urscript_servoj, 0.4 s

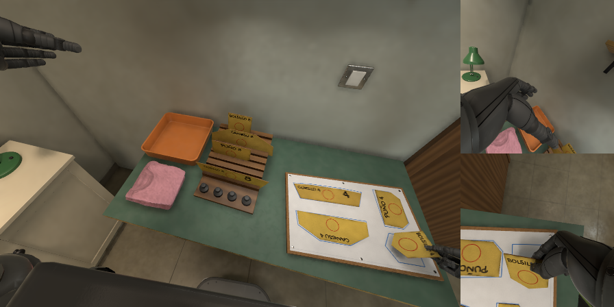R joints 7 83 -54 68 115 -35 97, 346 -599 906, 54 49 -68, -38 -58 -72, 0, tips 10 33 104, 17 42 105, 2 43 105, -8 36 47, -18 35 43. L joints 55 111 -17 143 76 -66 139, 402 324 1436, 77 -45 -46, -45 -89 11, 81, tips 13 10 103, 18 -89 104, 3 -89 105, -11 -90 102, -24 -88 86. Torso joints 895. Base. Camera 126 10 1559, 61 9 -78, 15 -99 0
servoj([0.1266, 1.4515, -0.9347, 1.1921, 2.0112, -0.6163, 1.7004]) # right
rq_move(255) # right
set_thumb([0.010, 0.033, 0.104]) # right
set_index([0.017, 0.042, 0.105]) # right
set_middle([0.002, 0.043, 0.105]) # right
set_ring([-0.008, 0.036, 0.047]) # right
set_little([-0.018, 0.035, 0.043]) # right
servoj([0.9677, 1.9395, -0.2959, 2.4972, 1.3247, -1.1576, 2.4327]) # left
rq_move(0) # left
set_thumb([0.013, 0.010, 0.103]) # left
set_index([0.018, -0.089, 0.104]) # left
set_middle([0.003, -0.089, 0.105]) # left
set_ring([-0.011, -0.090, 0.102]) # left
set_little([-0.024, -0.088, 0.086]) # left
set_torso([0.895])
set_base([0.000, 0.000, 0.0000])

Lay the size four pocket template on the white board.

servoj([0.1279, 1.4497, -0.9357, 1.1952, 2.0050, -0.6144, 1.7067]) # right
set_thumb([0.013, 0.055, 0.093]) # right
set_index([0.016, 0.030, 0.100]) # right
set_middle([0.004, 0.034, 0.100]) # right
set_ring([-0.009, 0.036, 0.047]) # right
set_base([0.000, 0.000, -0.0002])
